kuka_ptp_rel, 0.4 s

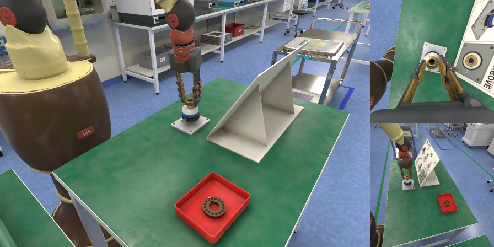R joints -28 15 33 103 22 29 83, 457 280 113, -5 18 -98, 97 26 0, 38. Torso joints 260. Camera 908 -298 486, -53 65 -55, 78 62 -3

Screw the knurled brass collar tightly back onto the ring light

PTP_REL {A1 1.87, A2 -0.66, A3 1.67, A4 -0.47, A5 6.97, A6 0.56, A7 -8.05}
GRIP(26.9)
